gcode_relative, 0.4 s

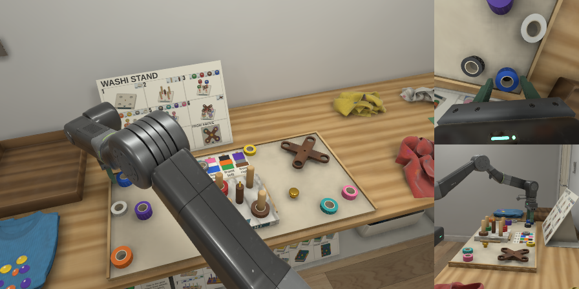R 697 332 48, 0 0 -100, -34 94 0, 60. Base. Camera 19 176 741, 72 -16 -68, -25 -97 -3

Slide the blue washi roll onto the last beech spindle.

G91 G1 X0.1 Y-0.3 Z-9.6
